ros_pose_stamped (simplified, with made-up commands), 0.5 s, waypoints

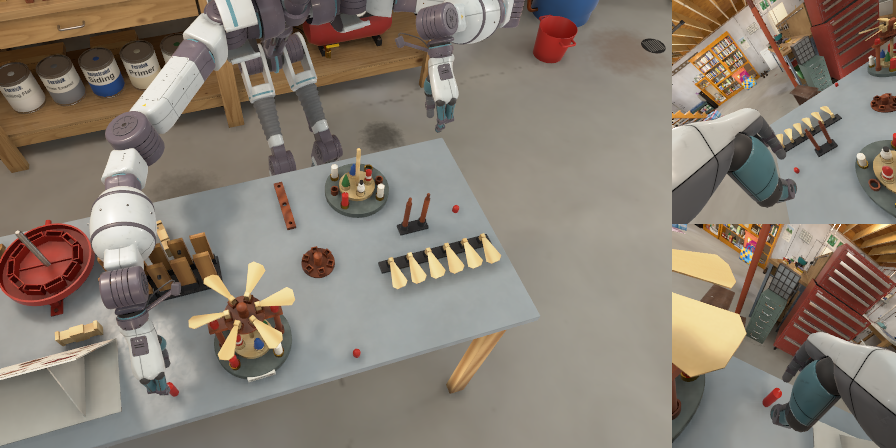R 969 -687 95, 6 0 -100, 97 -24 6, 25, tips 21 26 153, 22 90 155, 8 54 93. L 657 194 275, 5 -1 -100, -99 13 -5, 22, tips 21 -28 153, 22 -87 154, 9 -54 93. Base. Camera 1475 -479 1299, -50 23 -83, 42 91 0
right_pose: {position: {x: 0.9691, y: -0.6867, z: 0.0953}, orientation: {x: 0.786, y: 0.617, z: 0.024, w: 0.017}}
right_gripper: {position: 0.0252}
right_thumb: {thumb_x: 0.0214, thumb_y: 0.0262, thumb_z: 0.1533}
right_index: {index_x: 0.0221, index_y: 0.0897, index_z: 0.1547}
right_middle: {middle_x: 0.0082, middle_y: 0.0540, middle_z: 0.0925}
left_pose: {position: {x: 0.6568, y: 0.1942, z: 0.2754}, orientation: {x: -0.658, y: 0.752, z: -0.022, w: 0.016}}
left_gripper: {position: 0.0221}
left_thumb: {thumb_x: 0.0209, thumb_y: -0.0282, thumb_z: 0.1531}
left_index: {index_x: 0.0225, index_y: -0.0872, index_z: 0.1544}
left_middle: {middle_x: 0.0088, middle_y: -0.0542, middle_z: 0.0932}
base: {forward: 0.0000, left: 0.0000, turn_left: 0.000}

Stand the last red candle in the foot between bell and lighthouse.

right_pose: {position: {x: 0.9835, y: -0.6889, z: 0.0873}, orientation: {x: 0.789, y: 0.614, z: 0.024, w: 0.025}}
right_gripper: {position: 0.0255}
right_thumb: {thumb_x: 0.0214, thumb_y: 0.0259, thumb_z: 0.1528}
right_index: {index_x: 0.0225, index_y: 0.0891, index_z: 0.1544}
right_middle: {middle_x: 0.0081, middle_y: 0.0545, middle_z: 0.0923}
left_pose: {position: {x: 0.6564, y: 0.1944, z: 0.2764}, orientation: {x: -0.659, y: 0.752, z: -0.026, w: 0.012}}
left_gripper: {position: 0.0225}
left_thumb: {thumb_x: 0.0210, thumb_y: -0.0283, thumb_z: 0.1531}
left_index: {index_x: 0.0225, index_y: -0.0871, index_z: 0.1544}
left_middle: {middle_x: 0.0088, middle_y: -0.0542, middle_z: 0.0933}
